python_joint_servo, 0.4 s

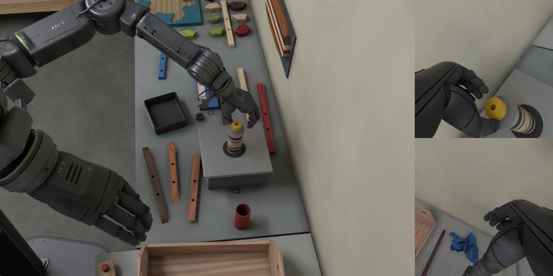R joints 163 19 -147 56 -38 81 -165, 520 -223 670, 0 0 -100, 100 0 0, 81, tips 13 -10 103, 18 89 104, 3 90 105, -11 90 102, -24 88 86. L joints 105 48 -116 79 81 -45 36, 656 304 225, 0 0 -100, -100 3 0, 39, tips 9 -14 105, 17 -66 105, 4 -66 105, -10 -66 102, -24 -67 91. Torso joints 778. Base. Camera 678 -447 1147, -9 60 -80, 99 15 0
right.servo_j([2.851, 0.330, -2.561, 0.981, -0.655, 1.409, -2.883])
right.gripper.move(0.081)
right.move_thumb(0.013, -0.010, 0.103)
right.move_index(0.018, 0.089, 0.104)
right.move_middle(0.003, 0.090, 0.105)
right.move_ring(-0.011, 0.090, 0.102)
right.move_little(-0.024, 0.088, 0.086)
left.servo_j([1.824, 0.843, -2.027, 1.376, 1.415, -0.781, 0.630])
left.gripper.move(0.039)
left.move_thumb(0.009, -0.014, 0.105)
left.move_index(0.017, -0.066, 0.105)
left.move_middle(0.004, -0.066, 0.105)
left.move_ring(-0.010, -0.066, 0.102)
left.move_little(-0.024, -0.067, 0.091)
torso.move(0.778)
base.move(0.000, 0.000, 0.000)

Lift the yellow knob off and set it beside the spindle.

right.servo_j([2.852, 0.330, -2.561, 0.982, -0.655, 1.409, -2.883])
left.servo_j([1.829, 0.848, -2.027, 1.400, 1.404, -0.787, 0.646])
left.gripper.move(0.041)
left.move_thumb(0.012, -0.012, 0.105)
left.move_ring(-0.010, -0.065, 0.102)
left.move_little(-0.023, -0.067, 0.092)
